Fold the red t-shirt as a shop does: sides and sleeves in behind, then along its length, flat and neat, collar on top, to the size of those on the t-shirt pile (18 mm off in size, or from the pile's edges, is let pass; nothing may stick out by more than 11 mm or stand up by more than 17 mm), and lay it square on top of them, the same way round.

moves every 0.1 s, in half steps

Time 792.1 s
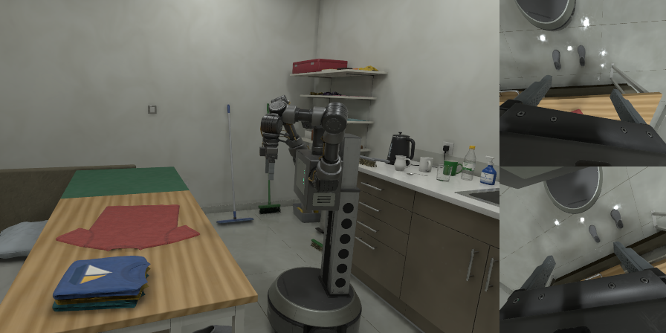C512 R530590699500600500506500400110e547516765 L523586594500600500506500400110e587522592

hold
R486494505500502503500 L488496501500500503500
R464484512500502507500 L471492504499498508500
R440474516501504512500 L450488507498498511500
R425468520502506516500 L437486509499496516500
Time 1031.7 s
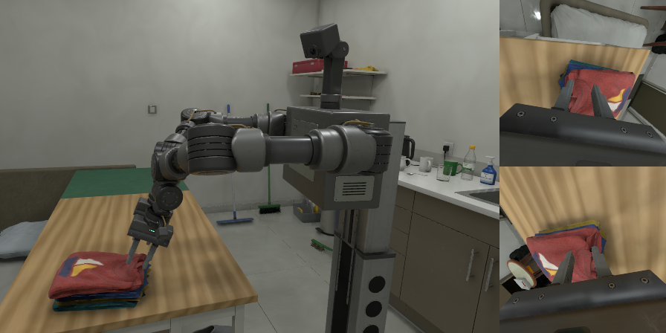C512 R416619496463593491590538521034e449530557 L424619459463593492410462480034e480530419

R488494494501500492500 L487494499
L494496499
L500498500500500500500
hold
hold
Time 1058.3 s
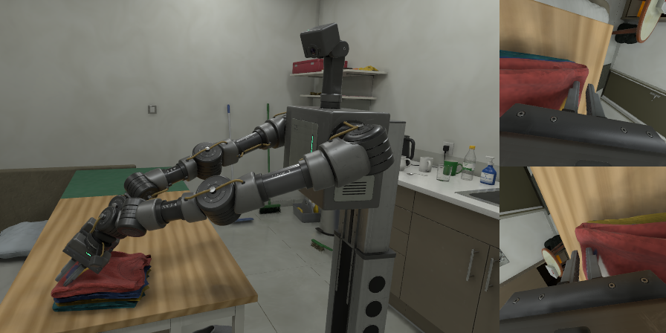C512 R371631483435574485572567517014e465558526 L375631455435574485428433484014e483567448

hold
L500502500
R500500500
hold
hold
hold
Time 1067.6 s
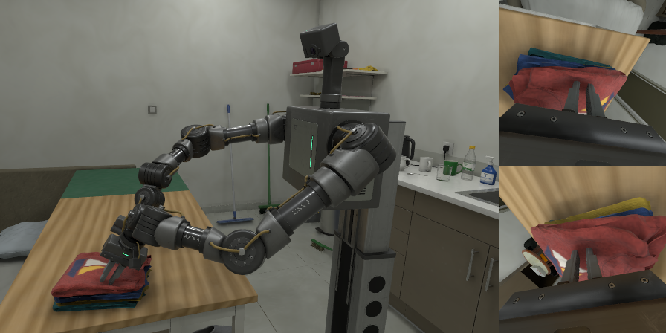C512 R398632487453585476585551512014e450546556 L404632458447585501418449473014e499591429

R500502527508500501500 L507500490492500496500
R499502526508500501500 L506500491493500498500
R498500524508500501500 L504500492493500498500
R498500521507500500500 L506502491493500498500
R500500517506500501500 L505502494494500499500
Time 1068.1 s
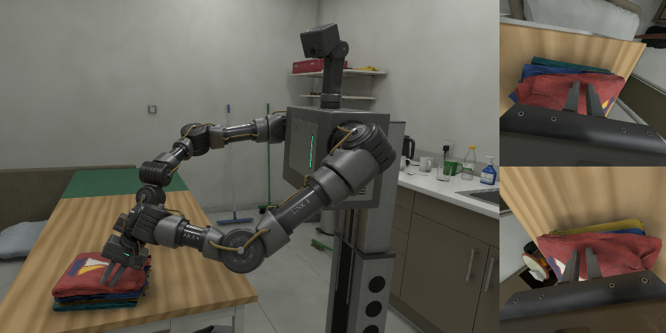C512 R397632493453586481585550515014e450545558 L405632456449586496417450476014e499591429

R501500514506500501500 L504498495496500498500
R503488510504500499500 L502488496496500498500
R504478505503500498500 L503476498496500498500
R506468501503500498500 L508470501496500495500
R510466500505500496500 L510466503496500495500
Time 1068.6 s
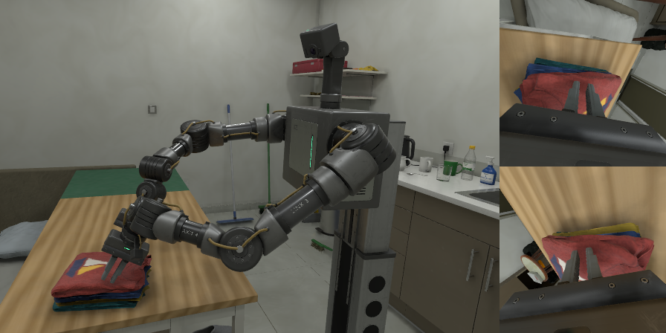C512 R398628495454587484586549517014e449542559 L406628455452587493415451478014e498590430

R513466501506500495500 L512466503497500492500
R517470503505500494505 L514468502499500491505e492498540
R520472503506500491500 L518470504500500490500
R520474503506500491500 L522476506500500490500e498506556
R516484501 L515484504498500494500e507514544
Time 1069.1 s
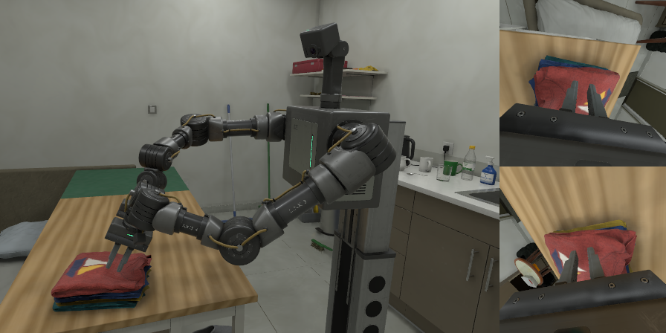C512 R403620496459591489588542519019e449536557 L411620456458590493412457479019e496589441

Le516522525
Le519524513
Le518522511
Le519520509
Le516518505
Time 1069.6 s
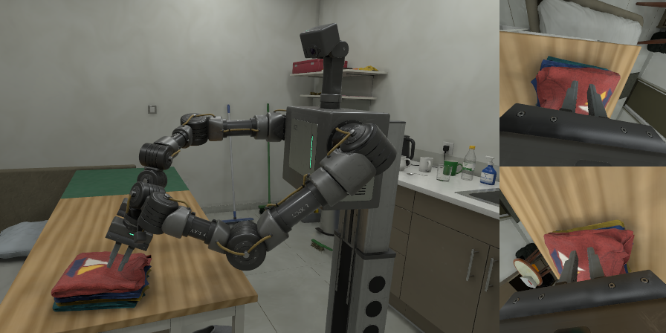C512 R403620496459591489589542519019e449535557 L411620456459591492412458479019e500595445

Le517516503
Le514514502
R502498499502500499507 L503498500499500498508
R513492501504500495500 L514492502501500494500e507508512
R524482502505500489517 L525482507500500490517e505504524
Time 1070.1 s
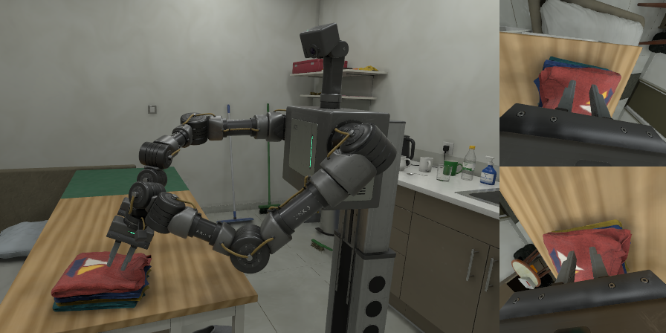C512 R404619496461592490590540520033e449534557 L412619457461592493411460479034e503598447

R532480506505500486500 L533482508501500487500e504502526
R535482507505500486509 L536482508501500484509
R534488505505500486500 L536490508502500486500
R532492504503500488507 L533492508502500486507
R530496503503500488500e502488496 L532496506501500487500e501502514
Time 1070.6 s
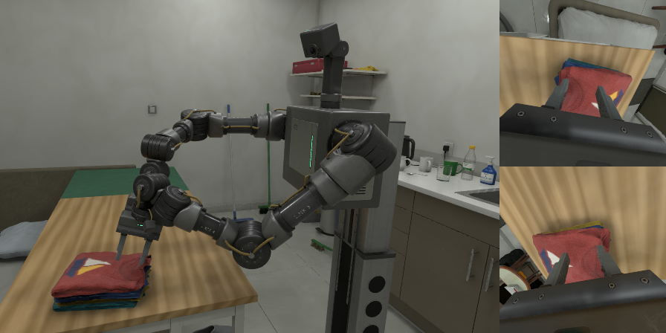C512 R413616497472596493593529521052e449531556 L421616459472596494406472479052e504598454

R524498502502500489500 L526496506502500489500e502502516
R516500501 L518500504e501502512
R506500501500500497500
hold
R500500500
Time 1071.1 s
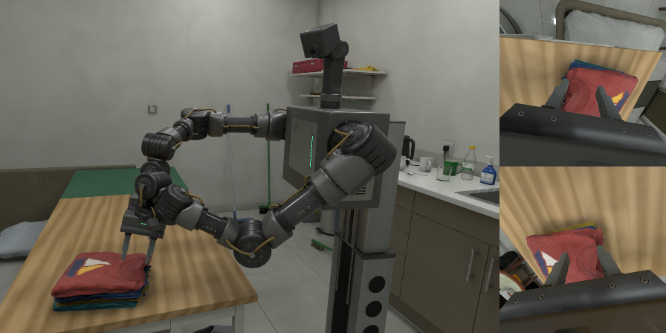C512 R415616497476597494594525522052e449530556 L424616459476597495405475479052e504599456

hold
R510500503500500497500
R524502510501500494500
R538506515501500492500
R547510517503500490500e496498515 Le501500502
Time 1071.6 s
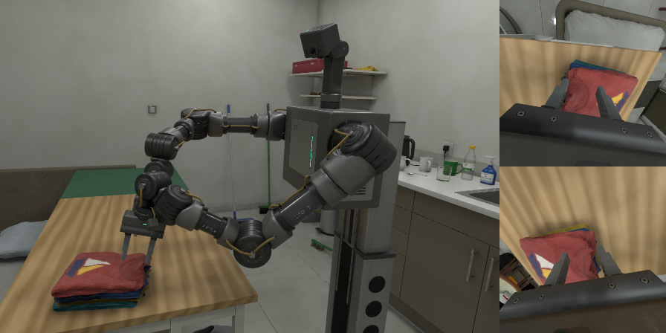C512 R420616499480598495595521522052e449530558 L424616459476597495405475479052e504599456

R551516520503500488500e498492511 Le501500502
R550522518503500488500e499494508
R543528518503500488500
R535532514503500488500
R525540511503500488500
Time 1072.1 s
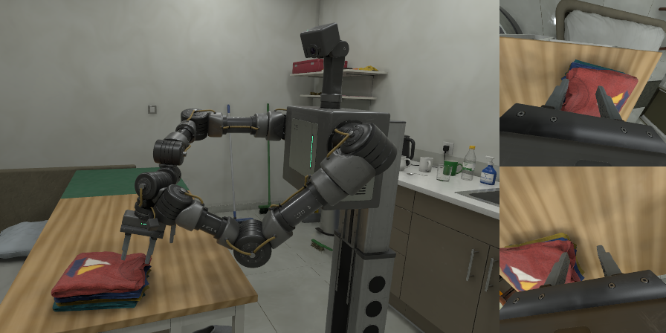C512 R431623503490599498597510522052e449531560 L424616459476597495405475479052e504599456

R518550507502500489500
R509556506503500490500
R505556504501500492500
R501548502501500494500
R500542500
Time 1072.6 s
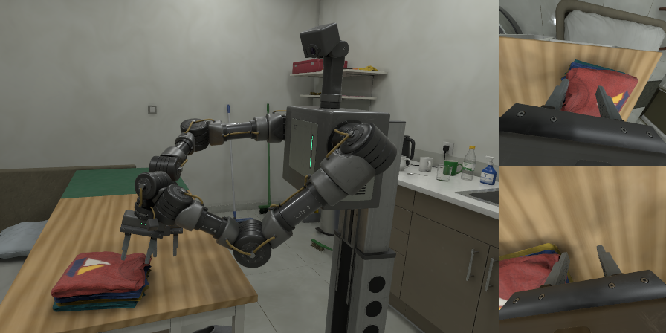C512 R433636504498600499597502522052e449540558 L424616459476597495405475479052e504599456

R499530498
R496514498500500500500
R494502499
R492500499
R492500499
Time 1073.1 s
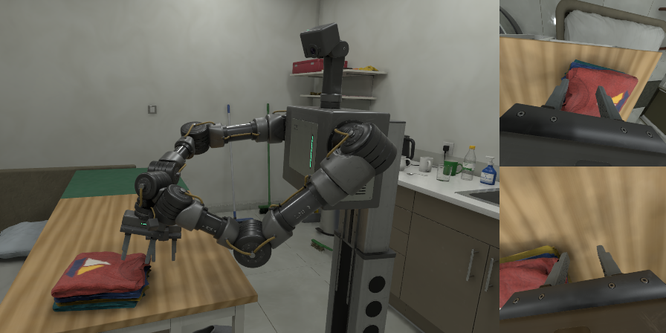C512 R432639504498600499597502522052e450543556 L424616459476597495405475479052e504599456

R490500497
R490498497
R489498498
R489500498
R490500497
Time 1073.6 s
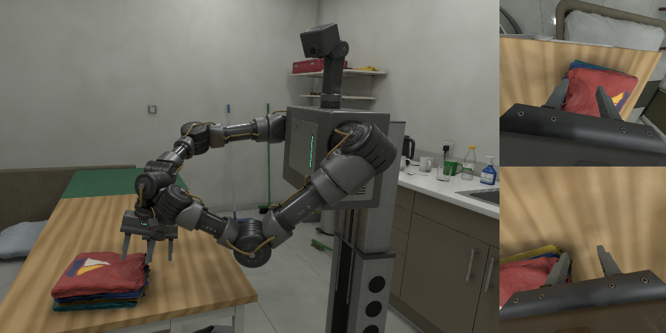C512 R429639504498600499597502522052e450543555 L424616459476597495405475479052e504599456

R492500496
R493500498
R494500499
hold
hold
hold
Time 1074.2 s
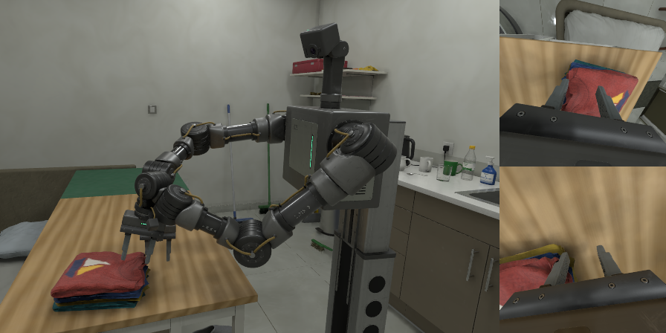C512 R428639503498600499597502522052e450543554 L424616459476597495405475479052e504599456

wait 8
R511494502
R520486503
R518472504
R511462502500500503500
R504454499499500506500
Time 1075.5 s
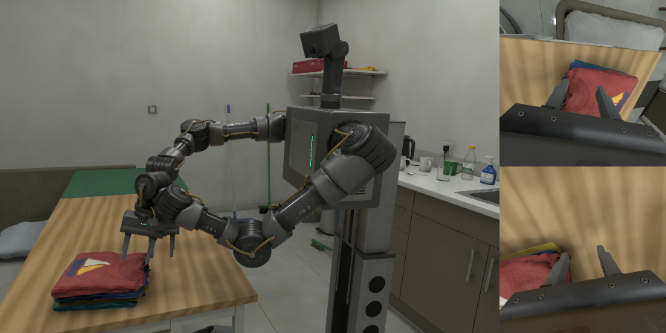C512 R431634504497600499597503522052e450540557 L424616459476597495405475479052e504599456

R503452498499500508500e496464515
R498456497498498507500e496462508
R495464496498496507503
R486468495498494507500
R481476494498492507504
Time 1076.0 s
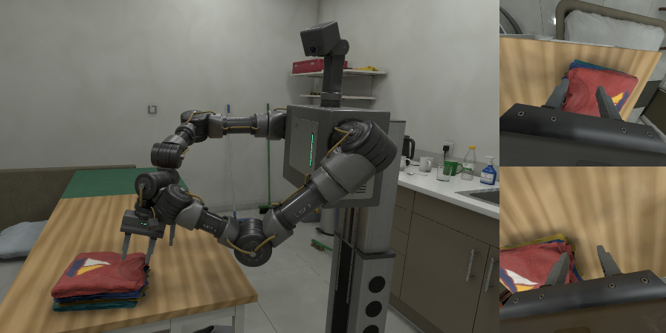C512 R430624503490599497596510524055e449532559 L424616459476597495405475479052e504598456

R473476490498488507500
R469480488498484507500
R466484488499484506500
R467490489499484506504
R470494490499486506500
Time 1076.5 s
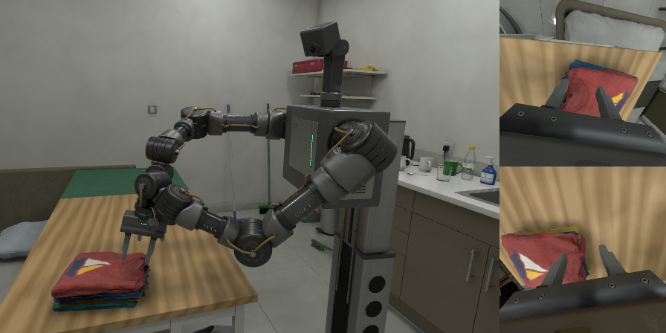C512 R422620500486599494592515536060e449529558 L424616459476597495405475479052e504598456

R474496492498488504500
R484498495500492503500
R493498498
hold
hold
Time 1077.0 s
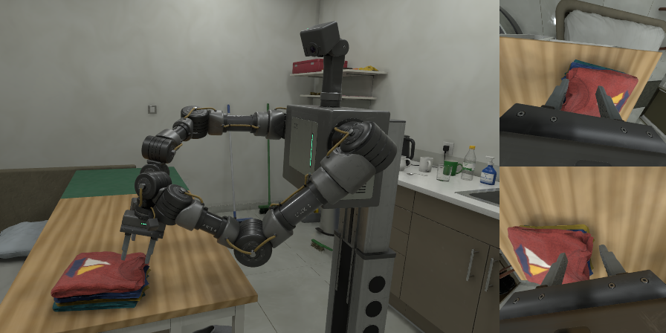C512 R418619499484598493589517542060e449528557 L424616459476597495405475479052e504598456

hold
R496502498500494500496
R492502496500486500500
R488504494499480498500
R487506492499478498500
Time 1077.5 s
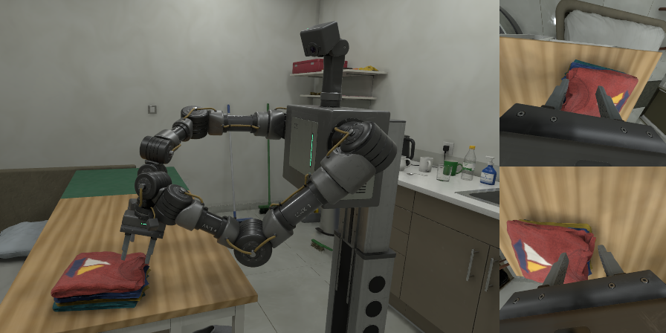C512 R417620498485599491585517550056e449529556 L424616459476597495405475479052e504598456

R486512491502474499500
R487514492502474499500
R489518491502472499500
R488522494500474500500
R491528494500474500500
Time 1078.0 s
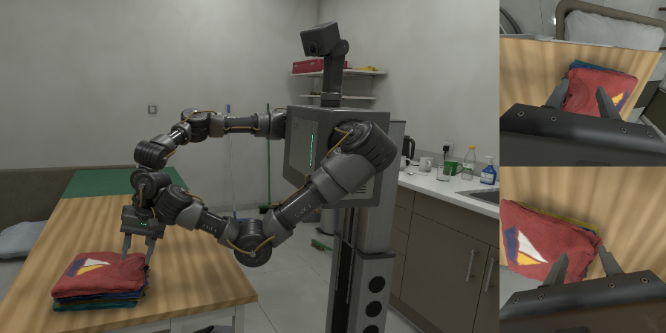C512 R413624496489599489571516569056e450531552 L424616459476597495405475479052e504598456

R495530496500476500500
R496534495500478500500
R498540497500482500500
R499542498500486500500
R499536498500488500495
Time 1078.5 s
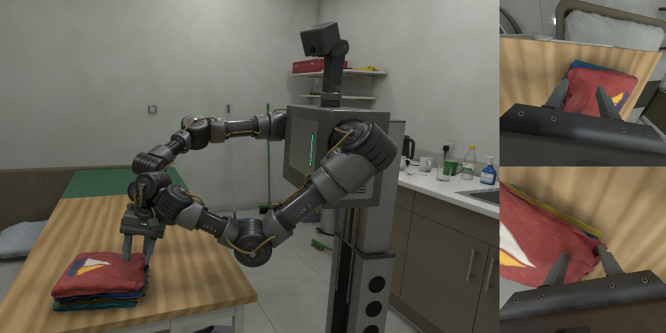C512 R412634495491599488558515580056e451537549 L424616459476597495405475479052e504598456

R501522502
R504508505
R505500506498500501495
R505500506
R505502506498500501495
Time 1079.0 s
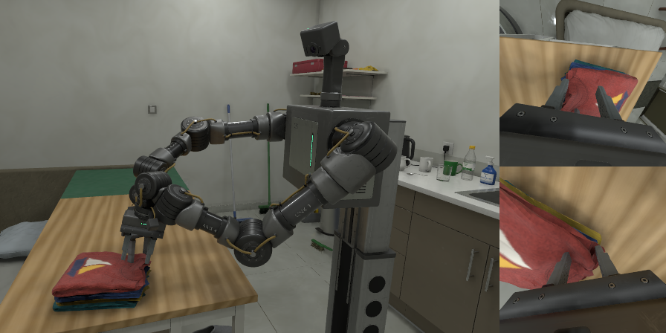C512 R413636496491599487557516581041e451539551 L424616459476597495405475479052e504598456

R504500505
R504500505498500501495
R505500506
R505502506497500502495
R505500506497500502500
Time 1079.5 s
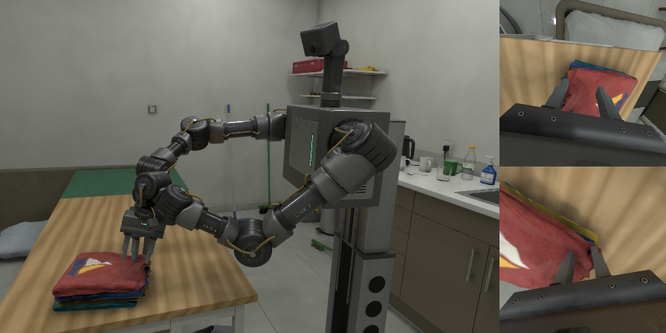C512 R414636498489598485556519580031e450538554 L424616459476597495405475479052e504598456

R505500506497500502495
R504500505495500504500
R504502505495500504495
R504502505497500502500
R502500503498500501495
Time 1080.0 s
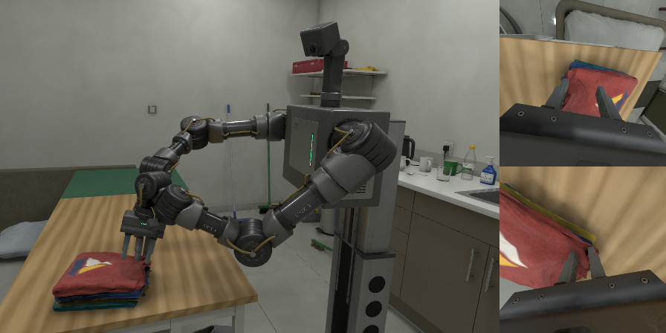C512 R415636499487597482556522580017e449539560 L424616459476597495405475479052e504598456

R501500502
R501500502500500500497
hold
hold
R500500500
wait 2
R500500500500500500503
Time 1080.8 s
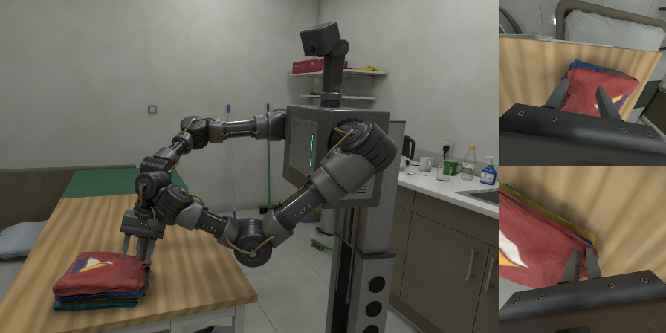C512 R415636499487597482556523580014e449539560 L424616459476597495405475479052e504598456

hold
hold
hold
R500500500500500500497
hold
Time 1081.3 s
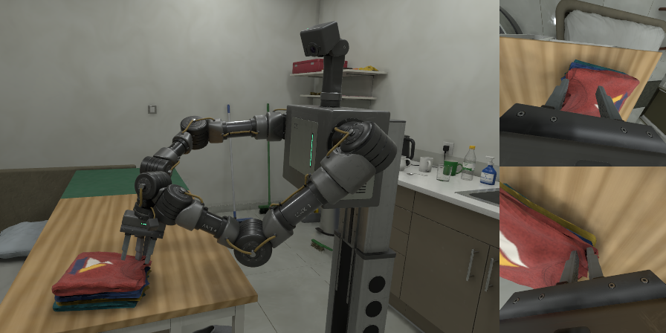C512 R415636499487597481556523580014e449539560 L424616459476597495405475479052e504598456

R500500500500500500509
hold
hold
hold
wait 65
R501480502e498480504 L500496500500500503503
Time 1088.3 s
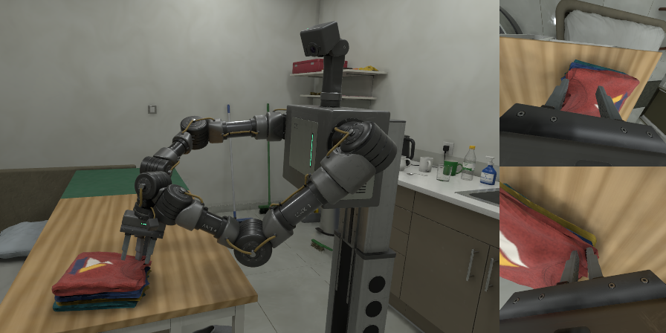C512 R415636499487597481556523580016e449539560 L424616459476597495406475479052e504598456

R501460502e495462504 L499492498498500507507
R500448500500502500500e498460507 L502490499497500510500
R504448499500504500504 L502488499497500512505
R510452500498508501500 L504488499498500514500
R513452501498514501511 L504486499498500514505
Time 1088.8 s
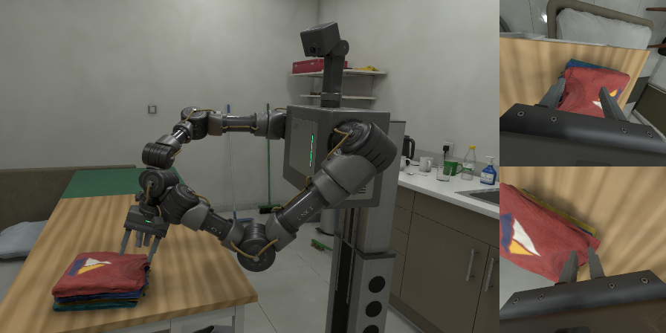C512 R417624499486597481559524577026e448530563 L424613459466594492408466479069e507601455

R517454503497522502500 L506484498498500514500
R524454502497528502509 L507482500496500515506
R531456505495532504500 L512480499496500515500
R534456505496532505509 L512480499496500515506
R535458507495530506500 L514476499496500515500
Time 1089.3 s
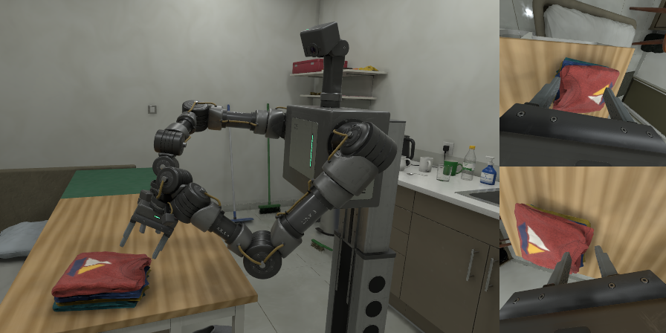C512 R422613500478596482574528561045e448524568 L426609459455589490413454480081e511605453

R536458506495528506511 L514476499498500514506
R539458509496526508500e505464506 L517476500497500512500
R541460509495522511512 L518474501497500512506
R543462511495522514500 L523474501497500512500
R544462510494522512512 L526472501497500512506
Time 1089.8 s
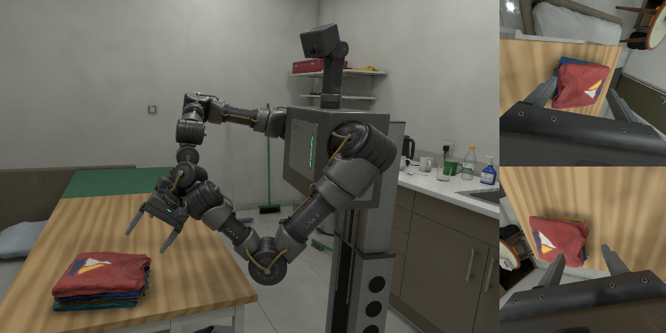C512 R433602503465592484583539540075e449516569 L432602459444582487420443482099e515608451

R544466510494520512500e511454477 L527474503498500511500
R545468511493518515512e517440465 L528472504498500511504
R545472511495516516500e521436455 L528474504499500508500
R545474511496516515510e526436444 L527476503499500508504
R540476511495514514500e533436436 L525476504498500507500
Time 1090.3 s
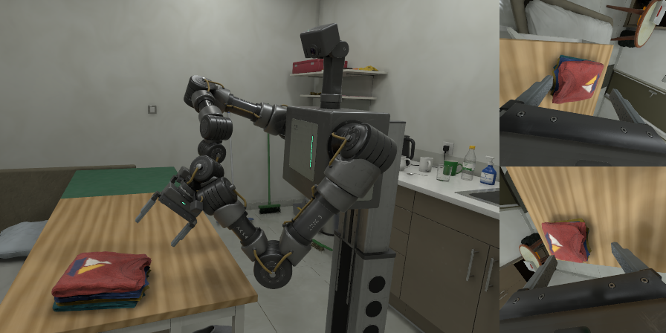C512 R445594506451586485582551525102e453502560 L438595460437577486425436483107e518611452

R537480510495512514508e538440430 L524480502498500507503
R534484510497510512500e543444429 L524482502499500506500
R530488510497508510500e545450433 L521484502
R518492507499506506500 L511488502500500503500
hold
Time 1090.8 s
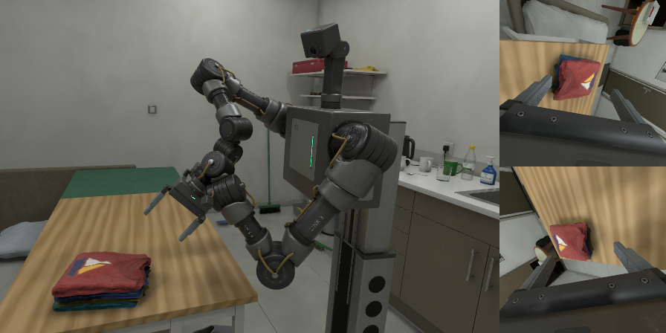C512 R452591508443581487579559518110e463489545 L443591460434574485428433484110e520612453

L498502501
hold
R500500500
R494500492499500498496
R477502482498498494500
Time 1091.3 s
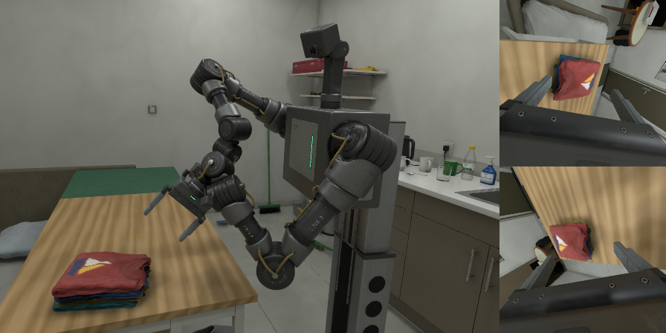C512 R450591507443581487579558518110e463489545 L443591460434574485428433484110e520612452

R458508473496496488495
R448510469494494485495
R442514465494494485495
R442516461495496484495
R441520456495496484495e482534523
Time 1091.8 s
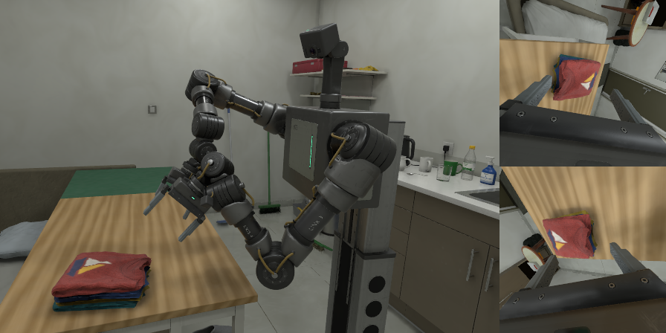C512 R437595498455588482586548519095e456497558 L443591461434574485428433484110e520612452

R440524455495496484495
R437532454495498484495
R440536455497500482495
R443540455497500482495
R445542456498502484495
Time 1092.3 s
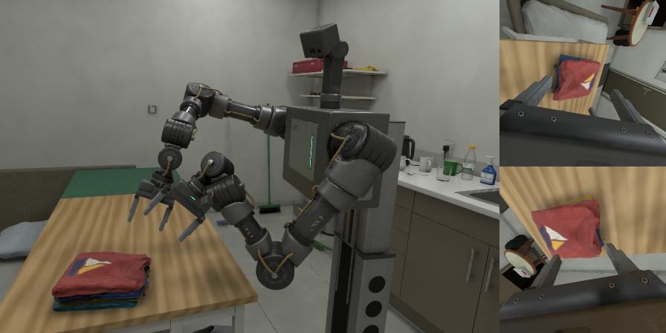C512 R421603487470593479592534519082e452508556 L443591460434574485428433484110e520612452

R451544457499504486495
R455544459499504486500
R459548461501508487500
R463554463501516487500
R471560467502518489500
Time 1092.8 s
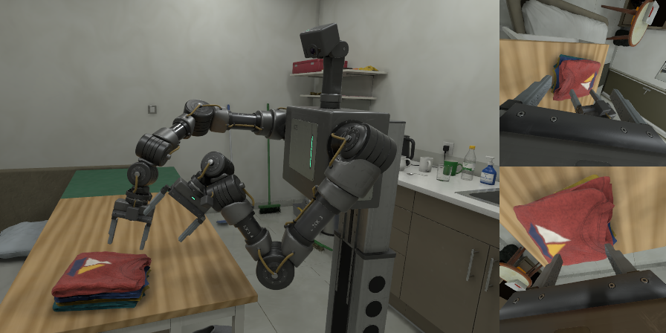C512 R410616477480596481597522511080e454523541 L443591460434574485428433484110e520612452

R478562474501516492500
R487562482501510494500
R493564490500506497500
R498564497
R499560498500500500500
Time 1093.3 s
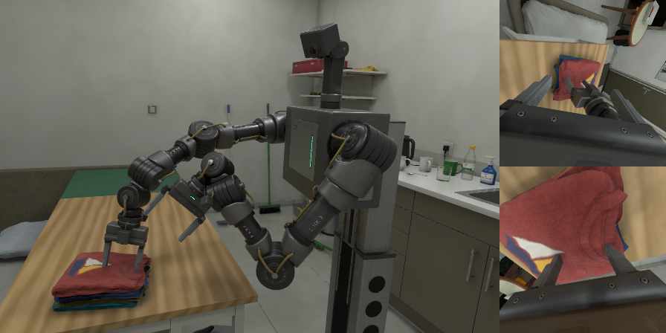C512 R408632473483597483598518505080e460540528 L443591460434574485428433484110e520612452

R499542498
R500522500500500500497
hold
hold
hold
hold
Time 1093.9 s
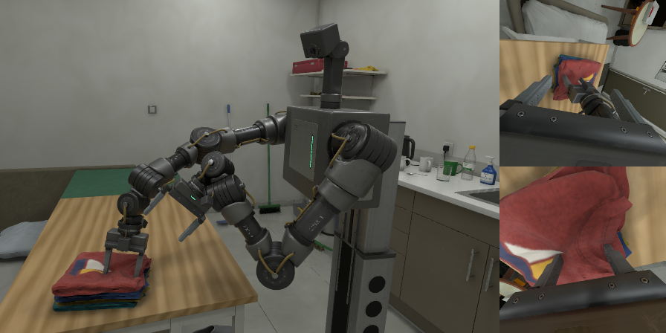C512 R408636473484597483598517506077e462545526 L443591460434574485428433484110e520612452

hold
R500480500
R501456502
R500440503500500503500
R502436506
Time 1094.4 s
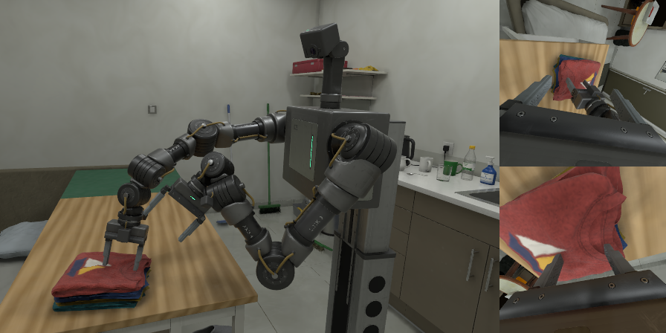C512 R408628473483597483598519506077e459539529 L443591460434574485428433484110e520612452

R505434511499496506500
R510434517500492507503
R522438526499486508500
R531440532498482511505
R537444537498484511500
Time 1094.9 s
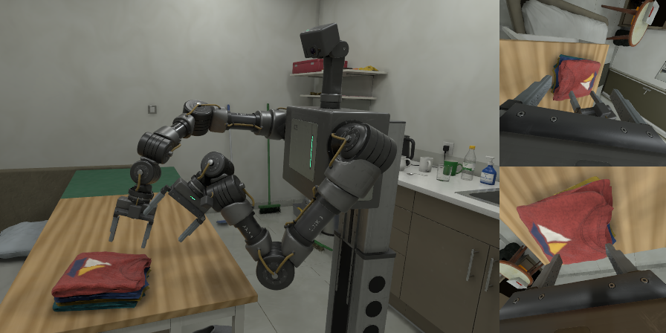C512 R412613478478595480596525514082e453523543 L443591460434574485428433484110e520612452

R543450538499490513503e488442565
R547454540501496514500
R552456541501498514505
R556458543501498514500
R559462546503500515505
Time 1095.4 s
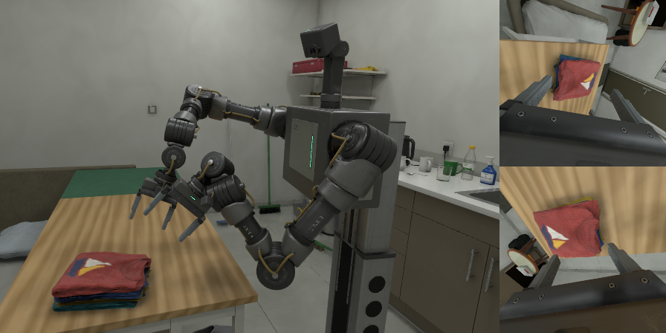C512 R426600490465591479590539518095e451510558 L443591460434574485428433484110e520612452

R561466547505500516500
R563470543505502516506e512456503
R562474541505502516500e516454491
R562478541505504516505
R559484541506504515500
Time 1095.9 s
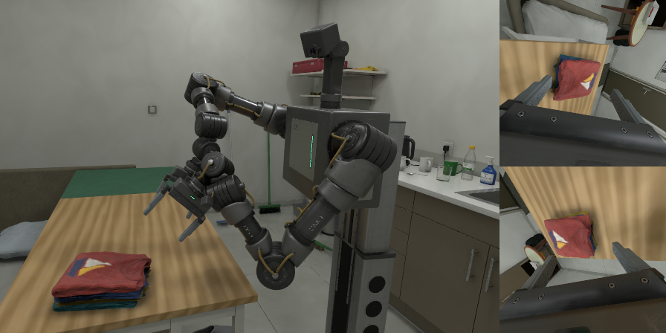C512 R441593501451585482584552518106e454499560 L443591460434574485428433484110e520612452

R556488536506504515504
R551492532505504514500e535460432
R544496527505504511500e541454428
R527498517505502506500e533468446
Re515488477
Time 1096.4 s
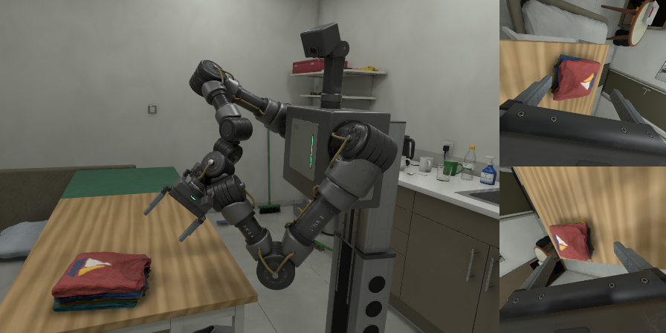C512 R451591507443581486579559518110e462490545 L443591460434574485428433484110e520612452

hold
hold
R500500500500500500500
hold
hold
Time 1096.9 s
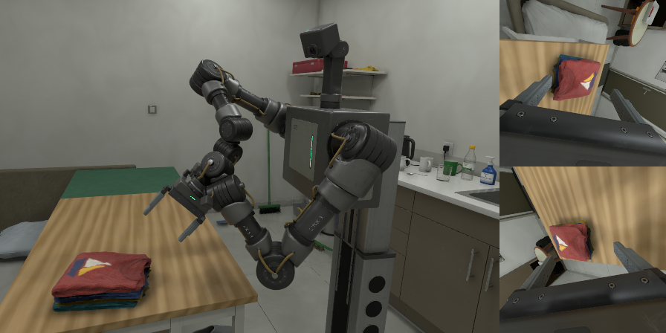C512 R451591507443581487579559518110e462490545 L443591460434574485428433484110e520612452

hold
hold
hold
hold
hold
hold
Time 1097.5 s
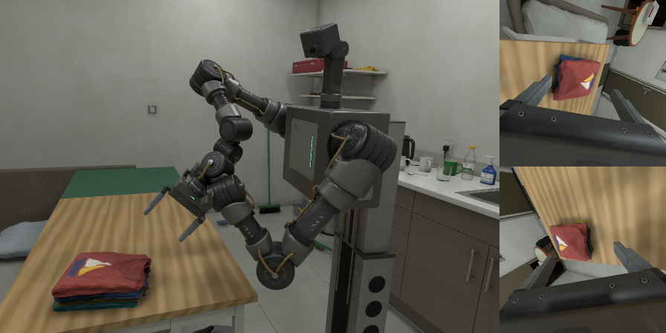C512 R451591507443581487579559518110e462490545 L443591460434574485428433484110e520612452

hold
hold
hold
hold
hold
